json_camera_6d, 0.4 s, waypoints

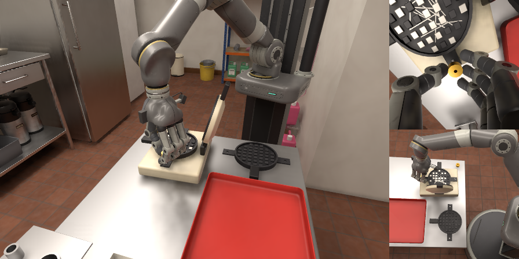R -88 65 670, 3 87 48, 74 30 -60, 23, tips 0 -22 175, 30 18 177, 0 24 179, -30 18 177. Base. Camera 497, 0 -86 -51
{"arm": {"position": [-0.088, 0.065, 0.670], "rotation": [0.667, -0.380, 0.640, 0.744, 0.300, -0.597], "gripper": 0.023, "thumb": [0.000, -0.022, 0.175], "index": [0.030, 0.018, 0.177], "middle": [0.000, 0.024, 0.179], "ring": [-0.030, 0.018, 0.177]}, "base": [0.000, 0.000, 0.000]}

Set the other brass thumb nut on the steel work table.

{"arm": {"position": [-0.101, 0.070, 0.644], "rotation": [0.983, -0.094, 0.157, 0.183, 0.459, -0.870], "gripper": 0.008, "thumb": [0.000, -0.017, 0.173], "index": [0.030, 0.018, 0.176], "middle": [0.000, 0.018, 0.176], "ring": [-0.030, 0.018, 0.176]}, "base": [0.000, 0.000, 0.000]}
